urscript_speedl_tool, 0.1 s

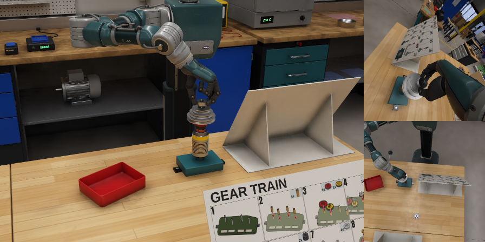R 66 491 1242, 0 100 -1, 100 0 9, 25, tips 14 27 124, 24 68 125, 6 66 124, -10 42 56, -22 42 51. Base. Camera 1583, 1 41 91, 100 -1 0

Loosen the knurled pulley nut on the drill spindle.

speedl(in_tool([0.000, 0.000, 0.000, 0.02, 0.03, -2.07]), a=5)
rq_move(229)
set_thumb([0.000, 0.000, 0.000])
set_index([0.000, 0.000, 0.000])
set_middle([0.000, 0.000, 0.000])
set_ring([0.000, 0.000, 0.000])
set_little([0.000, 0.000, 0.000])
set_base([0.000, 0.000, 0.00])
